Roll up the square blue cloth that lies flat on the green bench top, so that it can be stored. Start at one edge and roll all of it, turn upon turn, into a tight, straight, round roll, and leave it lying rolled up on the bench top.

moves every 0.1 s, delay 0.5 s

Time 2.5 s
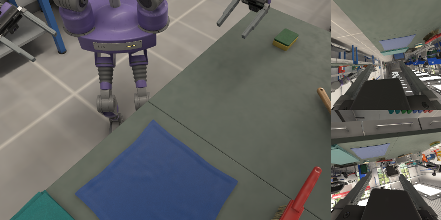C553 R419627397583536458553470580080e401583520 L550631424439544434572494431080e499586517

hold
R500497500 L500497500
R500491499e500492500 L500491500e500492500
R500483499e500483499 L500483500e500483499
R500477499e500478500 L500477499e500477499
R500474499e501478500 L500474498e500477499
R500474499e501478500 L500474499e500477499
R500477500499500500500e501477499 L500478500499500500500e500477498
R500479499e501477499 L500479499e500476498
R500479499e501476499 L501479498e500475497
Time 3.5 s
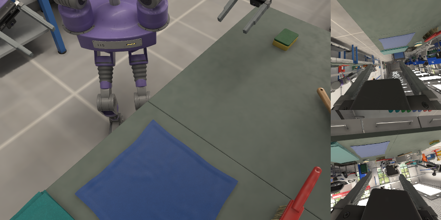C553 R419621397584536458553471580080e401580520 L549625424439544434572494431080e499583517

R500480499e501476498 L500480499e500474497
R500481500e501476498 L500482500e500474497
R500487501e501477498 L500486501e500475496
R500495502501500500500e501483498 L500494502501500500500e500481496
R500501502 L500501502
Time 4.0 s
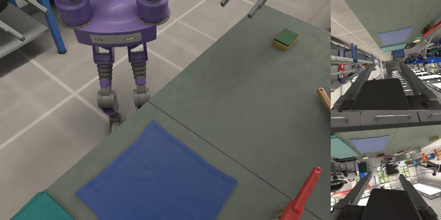C553 R419608397583535458553471580080e401568520 L549612423439543433572493431080e498570516

hold
hold
hold
hold
L493510482502500499500
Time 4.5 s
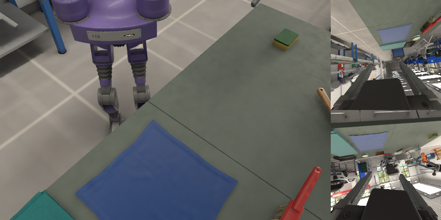C553 R419601397584535458553471580080e402556519 L550605423440544433572494431080e498558515

L486520469503500498500
L482527461504500497500
L481531457505499496500
L479534452506498496500
L478537450506498496500
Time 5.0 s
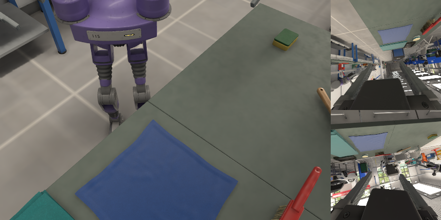C553 R419601397583536458553471580080e402556519 L549606423440544434572494431080e498558515

L478539450506499495500
L478541450506499495500
L478542451506498495500
L479542453507498495500
L480541456507498495500
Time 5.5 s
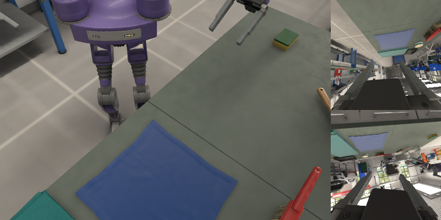C553 R419601397583536458553471580080e402556519 L539622400443554438572497431080e502559508

L482541459506498495500
L484540463506498494500
L486538467506498494500
L487536472506499495500
L489534475506499496500
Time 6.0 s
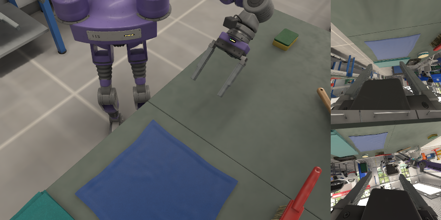C553 R419601397583536458553471580080e402556519 L528645374449565444573499432080e507566492

L491530479505498496500
L492527483505498496500
L494523487504499496500
L496519490503499497500
L497511494
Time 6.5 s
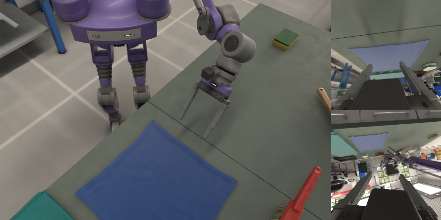C553 R419601397583536458553471580080e402556519 L519666356457576451575500434080e508577475

L499504498501500499500
hold
L500499500500500500500
hold
hold
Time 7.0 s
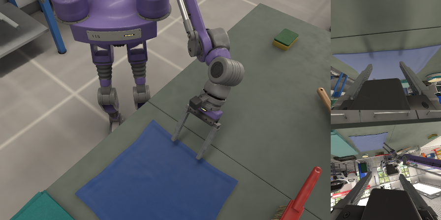C553 R419601397583536458553471580080e402556519 L516679348463582456576500436080e508587465

L501501501
L501503501
L500505501
L500506501
L500506501
L500505501500500501500
L500505500
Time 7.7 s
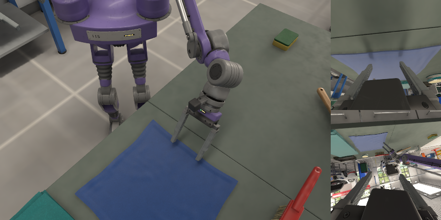C553 R419601397584536458553471580080e402556519 L516679348463582456576500436080e508587464

L501506500
L500506500
L500506500
L500506500
L500506500
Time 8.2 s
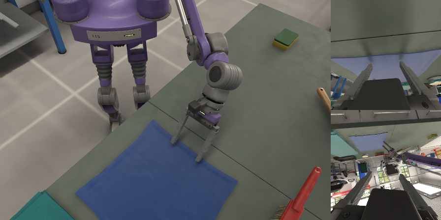C553 R419601397584536458553471580080e402556519 L516682349463582456576500436080e508588464

L500506500
L500500500
hold
L500501499
hold
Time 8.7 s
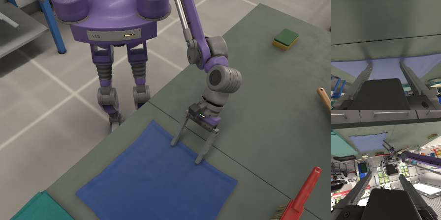C553 R419601397584536458553471580080e402556519 L516685349462582456576501436080e509590462

hold
hold
L505500507500500499500
L510500515
L515500522
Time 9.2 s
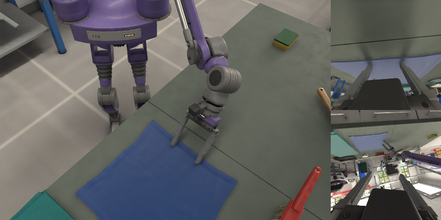C553 R419601398584536458553471580080e402556519 L516685349462582456576501436080e509590462

L516500525
L519501528
L520501531
L521500533
L522500534
L523501535
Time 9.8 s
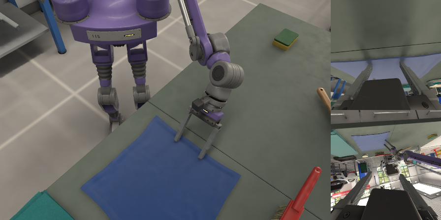C553 R419601397584536458553471580080e402556519 L520685354463582456577500436080e510587465

L523501536
L524500537
L524501537
L523501536
L522500534
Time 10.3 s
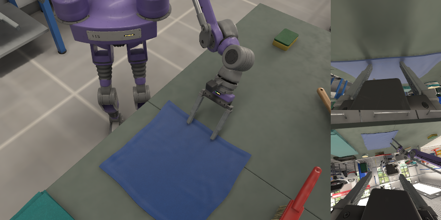C553 R419601397584536458552471580080e402556519 L530685371463582456577500436080e513580473

L522501533
L521501531
L519500529
L517500526
L515501523
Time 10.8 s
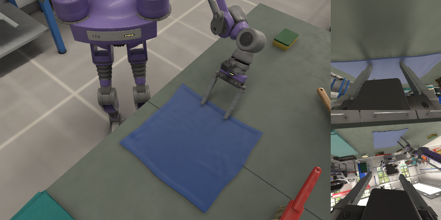C553 R419601397584536458552471580080e402556519 L543685391463582456577500436080e517575482

L512499519
L507486511
L503475504
L500481500
L499493499
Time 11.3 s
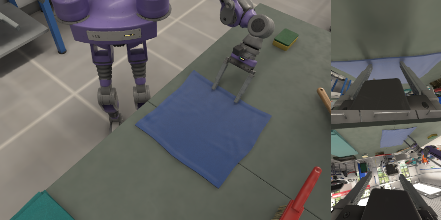C553 R419601397584536458552471580080e402556519 L553685407463582456577500436080e521573488

hold
hold
R513511498496499507497 L494496505500500499497
R527523496491498514493 L488492509500500499493
R536531496488497519500 L484490512500500499500
